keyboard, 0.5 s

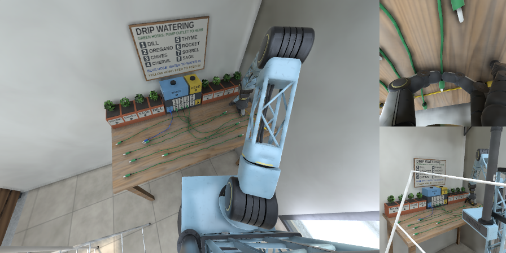R 422 800 742, 17 98 11, -16 -9 98, 0, tips 0 -15 157, 30 110 167, 0 9 159, -30 99 174. Base. Head -2 54. Camera 1605, 0 81 59, 100 0 0

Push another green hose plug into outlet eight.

> a46 r100 s11 i3 q21 j2 thumb 0 1 -1 index 0 -8 5 middle 0 -2 -1 ring 0 -2 0
